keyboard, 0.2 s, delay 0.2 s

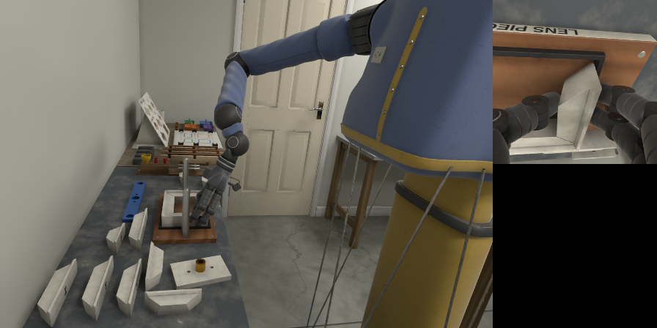R -117 499 902, -42 88 -23, 24 -13 -96, 28, tips 0 -25 176, 15 25 178, -15 25 178. Camera 551, 3 33 94, 100 -9 0

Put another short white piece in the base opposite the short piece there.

> z7 thumb 0 -3 0 index 0 3 0 middle 0 4 0
